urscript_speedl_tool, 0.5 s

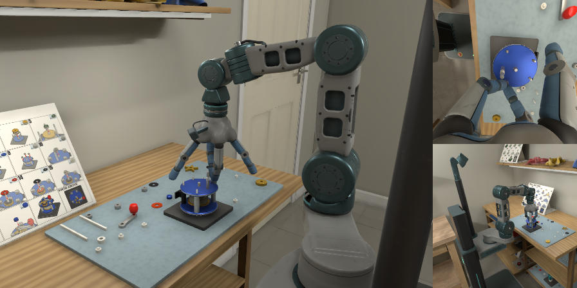R 3 393 909, 0 100 0, -23 0 97, 0, tips 0 -8 158, 107 0 151, 0 8 158, -107 0 151. Base. Camera 507, 1 32 95, 100 -2 0

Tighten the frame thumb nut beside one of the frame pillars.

speedl(in_tool([0.000, -0.001, -0.001, 0.00, -0.01, 0.17]), a=5)
rq_move(239)
set_thumb([0.000, -0.045, 0.016])
set_index([0.039, 0.000, -0.026])
set_middle([0.000, 0.057, 0.026])
set_ring([-0.034, 0.000, -0.022])
set_base([0.000, 0.000, 0.000])
